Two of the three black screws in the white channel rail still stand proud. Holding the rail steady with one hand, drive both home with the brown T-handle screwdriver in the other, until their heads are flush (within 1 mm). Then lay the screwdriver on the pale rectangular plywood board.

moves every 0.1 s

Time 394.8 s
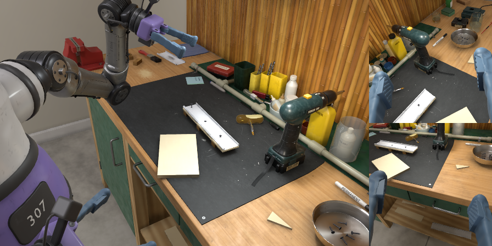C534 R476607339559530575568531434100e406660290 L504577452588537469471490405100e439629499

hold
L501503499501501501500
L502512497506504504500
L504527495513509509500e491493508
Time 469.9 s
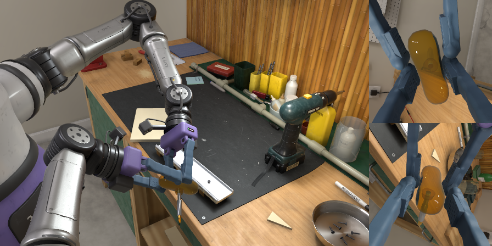C534 R492621376578558523563428469049e458588284 L496624377500538408437572530031e467572496

hold
R495497498
R487491496
R482486494
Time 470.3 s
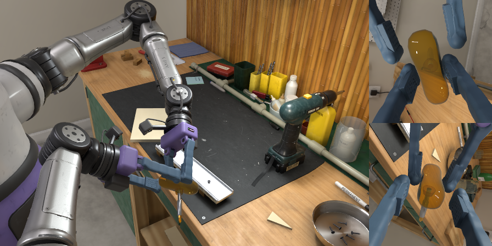C534 R489620375578558523563428469051e457587283 L496624377500538408437572530031e466572496

R481485494
R485489495
hold
R499499500
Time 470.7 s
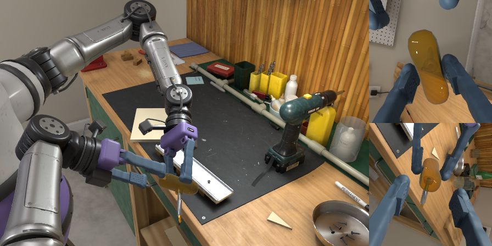C534 R483615373578558524563428469051e457585282 L496624377500538408437572530031e466572496

hold
R500500500
R500500500500500501460 L499499504
R500501501500500501460 L498498511
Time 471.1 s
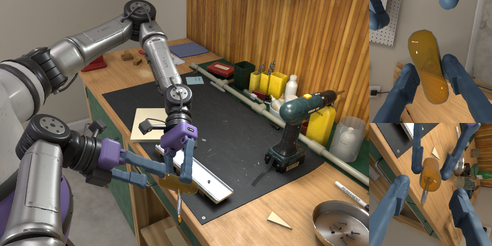C534 R483615374578559523563429469051e457585282 L496624378500539408437572530031e466572496

R501501503501500500460 L496496522
R501502505502499501460 L495494535
R501503506502499501481 L494493545
R502503507503499501500 L492492549
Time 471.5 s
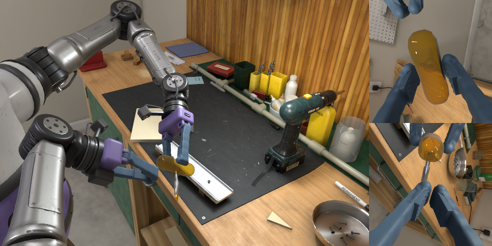C534 R484616375577559525564430468000e457586283 L494622392501538408437572529031e452576507

R502504509504499502500 L491492550
R502504510504499502500 L491493550e442566514
R503505511505499502500 L492494551500500501500e448556504
R503506512506499503500 L492494551501499502500e456538499
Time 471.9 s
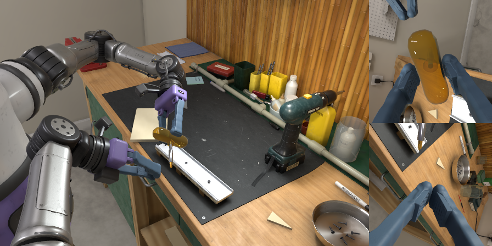C534 R485618380575559530567434464000e458589284 L490618414501538407437572529031e426601514

R503506513506499503500 L493495544502498506500
R504506515506499503500 L495496534503495511500
R504507516507498503500 L498497523505492517500
R504507515507498503500 L498498513507489522500
